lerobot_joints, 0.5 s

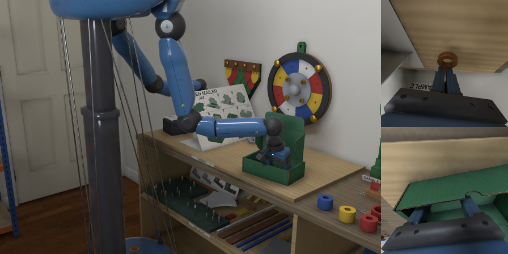R joints 48 5 90 16 -84 -56, 413 -495 45, 32 5 -94, -14 99 0, 69. L joints 3 29 59 8 -59 -17, 712 216 81, 49 -10 -87, 21 98 0, 9. Torso joints 739. Base. Camera -803 -1442 685, 60 75 -29, 78 -62 0
{"right_j1.pos": 48.1, "right_j2.pos": 5.3, "right_j3.pos": 89.6, "right_j4.pos": 16.1, "right_j5.pos": -84.4, "right_j6.pos": -56.3, "right_grip.pos": 73, "left_j1.pos": 2.6, "left_j2.pos": 28.9, "left_j3.pos": 59.0, "left_j4.pos": 8.4, "left_j5.pos": -59.0, "left_j6.pos": -17.0, "left_grip.pos": 9, "t1.pos": 739.1, "forward.pos": 0.0, "left.pos": 0.0, "turn_left.pos": 0.0}

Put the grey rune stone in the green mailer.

{"right_j1.pos": 46.0, "right_j2.pos": 4.6, "right_j3.pos": 108.0, "right_j4.pos": 16.0, "right_j5.pos": -101.4, "right_j6.pos": -51.3, "right_grip.pos": 80, "left_j1.pos": 2.6, "left_j2.pos": 28.9, "left_j3.pos": 59.0, "left_j4.pos": 8.5, "left_j5.pos": -59.0, "left_j6.pos": -17.1, "left_grip.pos": 0, "t1.pos": 739.1, "forward.pos": 0.1, "left.pos": 0.1, "turn_left.pos": 0.0}
